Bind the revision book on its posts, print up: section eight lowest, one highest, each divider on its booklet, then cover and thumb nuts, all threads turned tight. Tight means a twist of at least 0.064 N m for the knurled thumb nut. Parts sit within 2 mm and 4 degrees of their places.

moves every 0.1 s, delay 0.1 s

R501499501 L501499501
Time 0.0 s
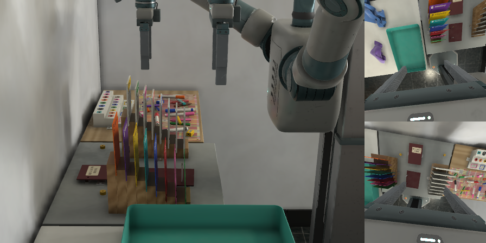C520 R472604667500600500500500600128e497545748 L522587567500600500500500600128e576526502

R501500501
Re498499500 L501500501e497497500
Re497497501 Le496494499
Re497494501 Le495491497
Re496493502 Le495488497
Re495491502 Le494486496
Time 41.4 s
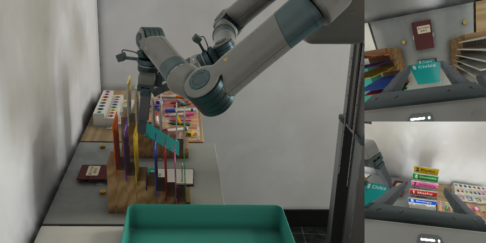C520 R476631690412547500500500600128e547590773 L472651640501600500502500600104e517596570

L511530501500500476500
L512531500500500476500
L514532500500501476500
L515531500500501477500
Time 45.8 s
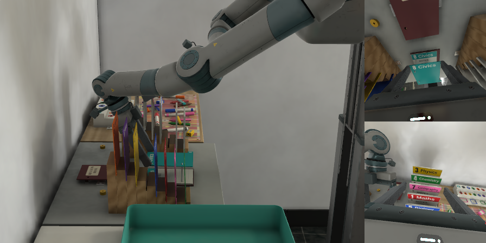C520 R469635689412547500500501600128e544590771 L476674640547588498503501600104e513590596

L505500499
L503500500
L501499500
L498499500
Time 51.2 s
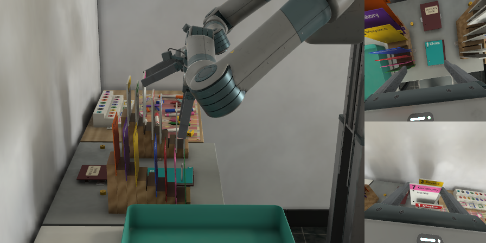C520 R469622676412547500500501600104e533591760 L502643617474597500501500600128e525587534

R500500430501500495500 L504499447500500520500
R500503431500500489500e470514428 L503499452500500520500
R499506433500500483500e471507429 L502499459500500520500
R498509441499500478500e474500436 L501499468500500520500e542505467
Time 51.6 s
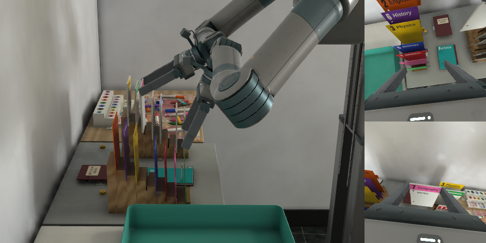C520 R468623655416554501500500600104e523597736 L503643602455589500501500600128e539586516

R497511453499500476500e480496448 L501499478500500521500e539509478
R498514469499500475500 L501500487500499521500
R499516485499500475500 L501501494500499521500
R500518496499500475500 L501503499500499521500
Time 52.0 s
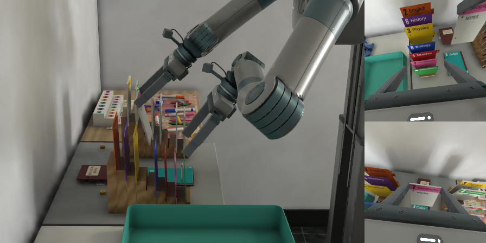C520 R467627640434575501501500600104e517596721 L503643594436576500500500600128e551590510

R500520500499500475500 L501505501499500521500
R501522501500500475500 L501506501499500520500
R502524501500500475500 L501505501500500518500
R504525501500500475500 L502504501500500514500e512510503
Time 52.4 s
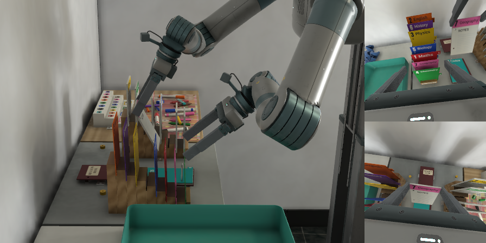C520 R467635639462592501501500600104e516595717 L503646594418558500500500600128e559596511

R505527501499500475500 L502502501500500510500
R506528502499501475500 L501501501
R508530502499501476500
R510531502499501476500
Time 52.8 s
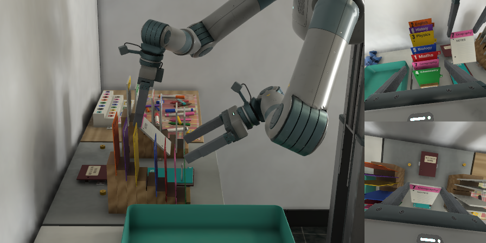C520 R468644639487599500502500600104e515595712 L503647594414550500500500600128e561598512

R512532501499500476500
R514533501499500475500
R516533502500500475500
R518533502500501476500
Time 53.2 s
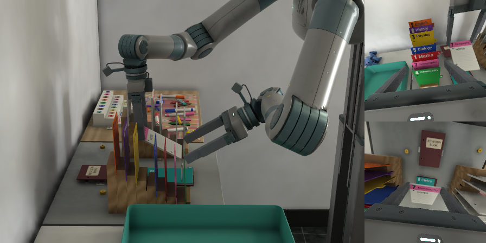C520 R471655639516599499502500600104e514594705 L503647594414550500500500600128e561598512

R519534501500501476500
R518530502500500480500
R514522502499500485500
R509512502499500491500
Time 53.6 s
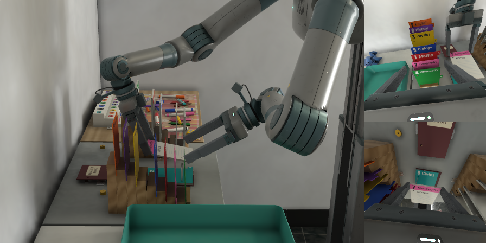C520 R477667640542591499502500600104e514593694 L503647594414550500500500600128e561598512

R505505501
hold
R502499501
hold
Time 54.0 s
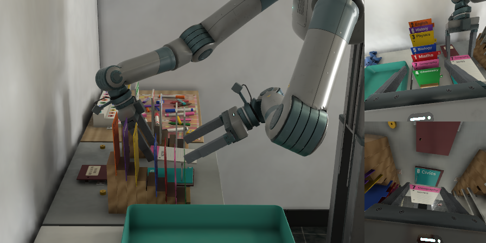C520 R479669640547588498502501600104e513593692 L503647594414550500500500600128e561598512

L501499501
hold
hold
R501499502 L501499502
R502499503 L501499503
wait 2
R501498501
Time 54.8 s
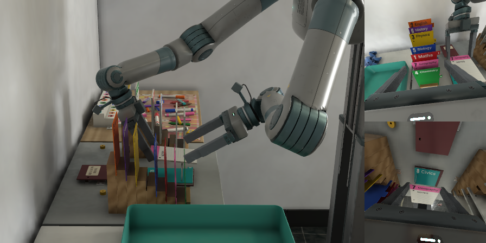C520 R479669640547588498502500600104e514593693 L503647595414550500500500600128e561598512

hold
hold
R500499501500500499500 L500500501
R499500501500500498500 L498501501
R499500501500500497500 L496502501
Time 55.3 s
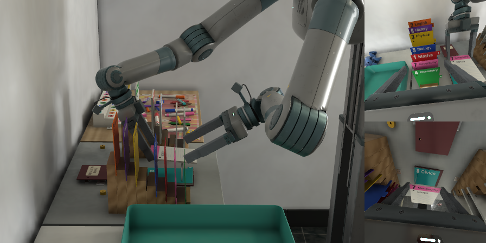C520 R478669640548588498503500600104e513592692 L503647595414550500500500600128e561598512

R498500501500500497500 L496503500
R498500501500501497500 L496503500
R497501502500501497500 L496503501
R497500501 L495502501
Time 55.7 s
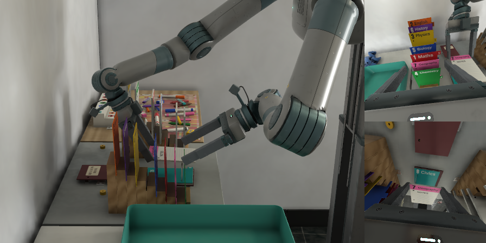C520 R477670640551586498503500600104e512589687 L501648595414550500500500600128e560598512

R497500501500500497500 L495502501
R498501501 L495502501
R499503501 L495502501
R500504502 L495502501
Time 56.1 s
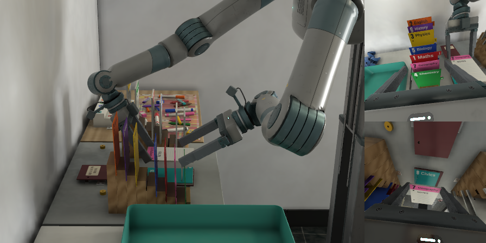C520 R476671640554584498503500600104e510585682 L499650594414550500500500600128e560598512

R501505502 L495502501
R501505502 L495502501
R502504502 L495503501
R502503501 L496502501
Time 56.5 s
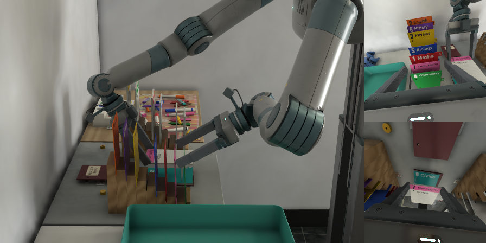C520 R476673640554584498503500600104e510584678 L497651595414550500500500600128e559598513

R501501501
hold
R502498501
R504498501
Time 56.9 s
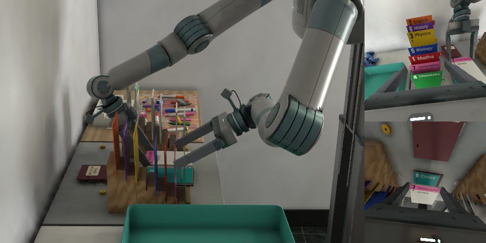C520 R475674640554584498503500600104e510582676 L496651594414550500500500600128e559598513

R506499501
R505499503
hold
R500498502
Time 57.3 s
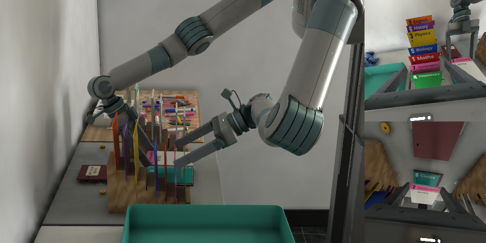C520 R476674641553585498503500600104e510584678 L496651595414550500500500600128e559598513

R499498501
R499498500
R503498500e498495491
R505499500e500503503
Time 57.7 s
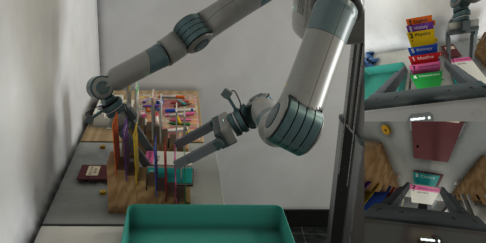C520 R475674640554584498503500600104e510581674 L496651594414550500500500600128e559598513

R507499502
R506499504
R504499504
R500499503
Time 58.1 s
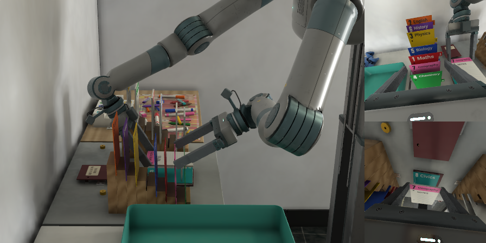C520 R476674641554584498504500600104e510584678 L496651595414550500500500600128e559598513

R498499501
R499498500
R502499500
R504499501
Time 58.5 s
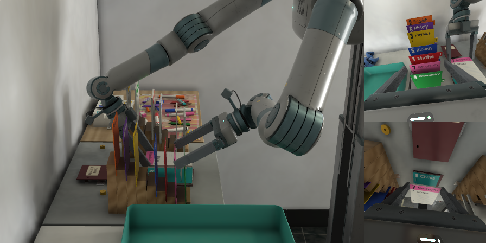C520 R475674640554584498503500600104e509581674 L496651594414550500500500600128e559598513

R505500502
R504500502
hold
hold
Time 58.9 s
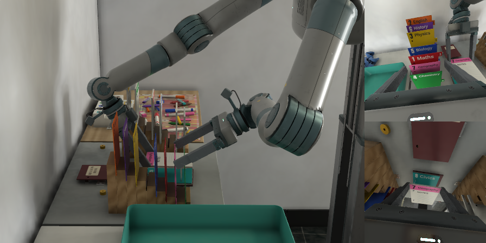C520 R475675640554584498503500600104e510582674 L496651595414550500500500600128e559598513

hold
hold
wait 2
R503503502e501485477
R504504502e501483472 Le496496500
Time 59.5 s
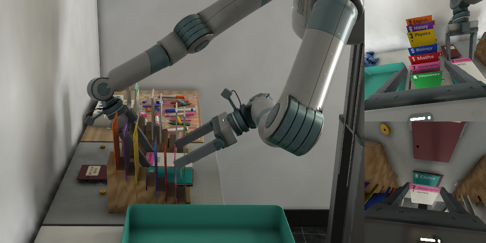C520 R475675640553585498503500600104e510581672 L496651595414550500500500600128e559598513

Re502486478
R504500502
hold
hold
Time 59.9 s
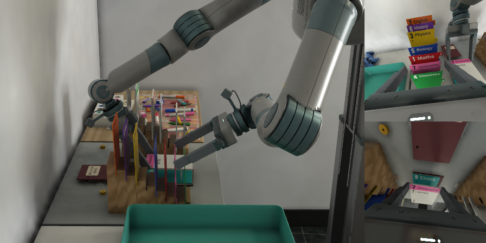C520 R475677640553585498503500600104e510578667 L496651594414550500500500600128e558598513

hold
hold
hold
hold
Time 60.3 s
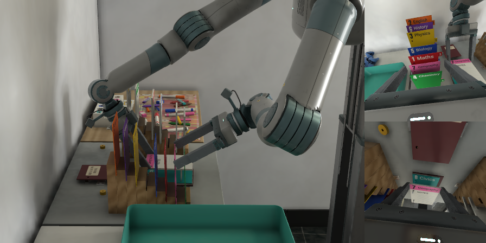C520 R475677640553585498503500600104e510578667 L496651595414550500500500600128e558598513

R504497502e501492492 L502499501
R505497502e502489488 B502500500
Re501490489 L503499501
R505498501 B502500500
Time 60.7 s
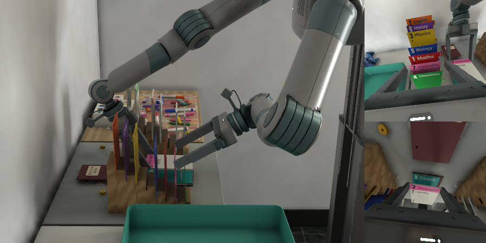C520 R476677640553585498503500600104e509575664 L496651595414550500500500600128e557598513

L503500501
L503499501
hold
hold
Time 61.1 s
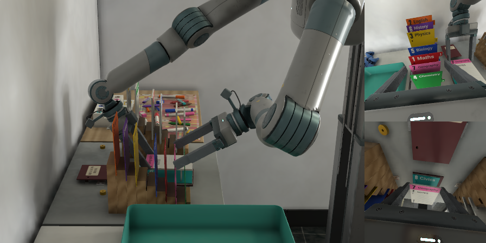C520 R475677640553584498503500600104e509575663 L496651595414550500500500600128e557598513

hold
hold
hold
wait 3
Re500506509
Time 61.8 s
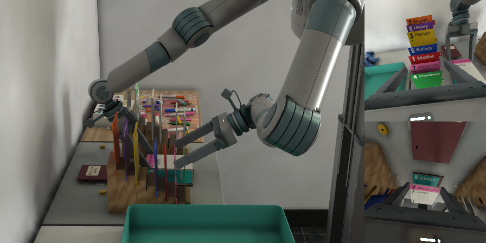C520 R475677640553584498503500600104e509575663 L496651595414550500500500600128e558598513

hold
Re501509513
Re501511515
Re501511516
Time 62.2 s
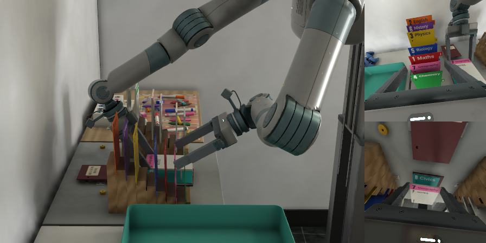C520 R475677640553585498503500600104e509577666 L496651594414550500500500600128e558597513

hold
Re501505509
R504497502
hold
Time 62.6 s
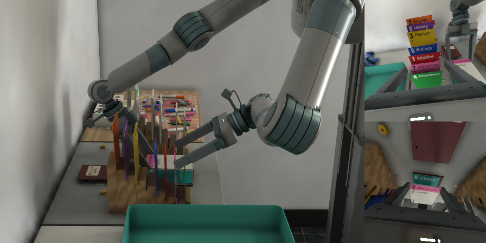C520 R475677640553584498503500600104e509579669 L496651595414550500500500600128e558597513

hold
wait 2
R503498502
R503501502500500501500e503507510
R504503502500500502500e504513515
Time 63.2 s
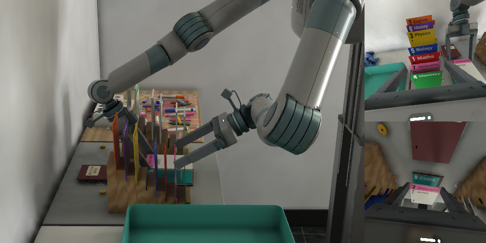C520 R475677640553585498503500600104e509580670 L496651594414550500500500600128e558597513

R504505502500500503500e505515516
R504505502e505510511
R503506502500500503500e503508506
R503506502
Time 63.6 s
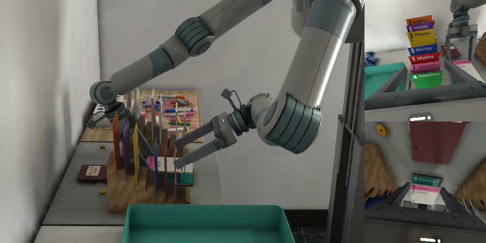C520 R476680641551586498503500600104e511585676 L496651595414550500500500600128e558597513

R503506501500500503500
R502505501
R503506502500500503500
R503506502
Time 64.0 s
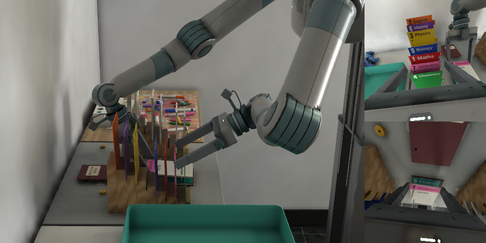C520 R476682641548588499503500600104e512587678 L496651595414550500500500600128e558597513

R503506501500500503500
R502505501
R502505501500500503500
R502504501
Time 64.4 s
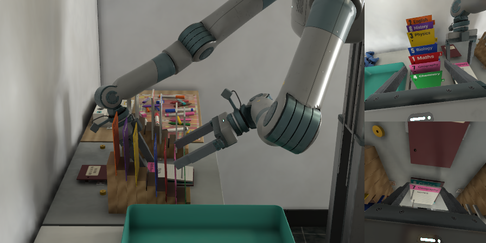C520 R476685640546589499503500600104e513589679 L496651595414550500500500600128e558597513

R502503502
hold
hold
hold
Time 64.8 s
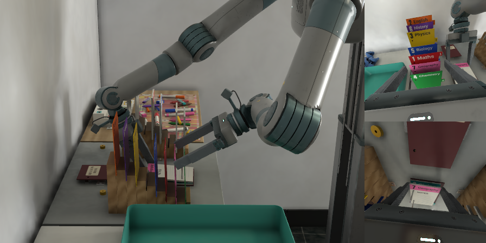C520 R476685641546589498504500600104e513590679 L496651594414550500500500600128e558597513

R501500501500500501524 L501499501500500500468
hold
hold
hold
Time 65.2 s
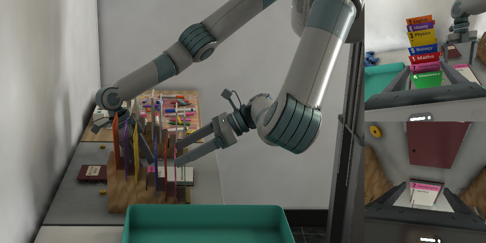C520 R476686640545589499504500600128e514590679 L496651594414550500500500600104e558597513

hold
R502498501500500501500 L501496501
L501493501
L501483501
L501471501
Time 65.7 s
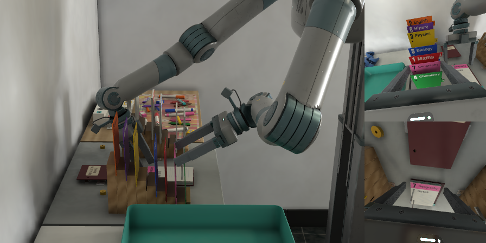C520 R476686640544590499503500600128e514591680 L496649595414551500500500600104e558596513

R502494502 L501461501e491490495
R502487502 L501457501e489489495
R502477502500500502500 L501464501e490490497
R502466501500499504500 L501475501
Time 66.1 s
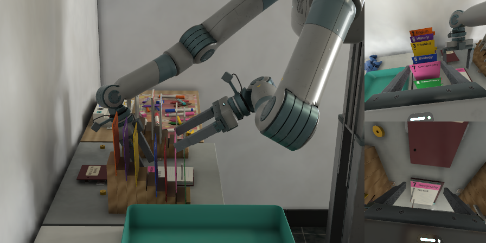C520 R476682640544590499504500600128e514592685 L496637595414551500500500600104e555593511

R504460501500499507500 L501485501
R508457501500500510500
R513457501500500512500 L501497501
R519455502500500514500e508511544
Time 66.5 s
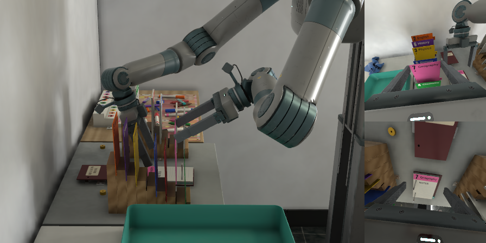C520 R477669640534594499503500600128e517598699 L496633595414551500500500600104e554592511

R526453502500500515500e501501548
R534452506500500517500e494489554
R541453511500499517500e489478557
R545459522500499517500e488470561
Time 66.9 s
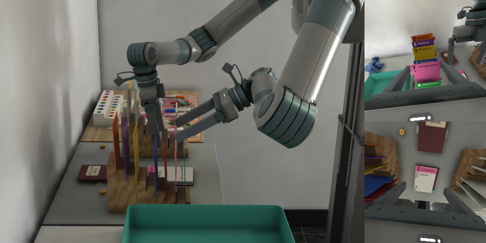C520 R487653642513599500503500600128e517596717 L496633595414550500500500600104e554593511

R547467533500499517500e492470561
R547478543500500516500e504480561 L501499503
R545487549500500516500e516492558 L501499507
R539494552500499517500e525499556 L501499521
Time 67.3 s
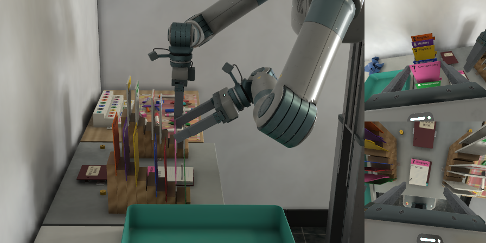C520 R501645654492600500502500600128e517589737 L496633595414550500500500600104e554593511

R531498553500499518500e530501554 L501499537
R522500553500499518500e532499553 L498499554500500497500
R513500553500500518500e533496553 L495500564500500494500
R505499550501500518500 L489502568500500488500
